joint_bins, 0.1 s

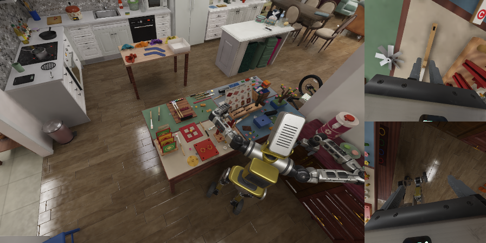R joints 136 65 -125 123 109 -87 52, 349 -271 284, 1 0 -100, 0 -100 0, 110. L joints 83 61 -105 72 93 -69 -13, 480 441 72, 0 0 -100, -41 -91 0, 21. Torso joints 453. Base. Camera -657 306 1407, 52 29 -80, 52 -85 3

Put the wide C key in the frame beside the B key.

128 128 128 128 128 128 128 255 125 127 128 126 128 131 128 48 128 128 128 128
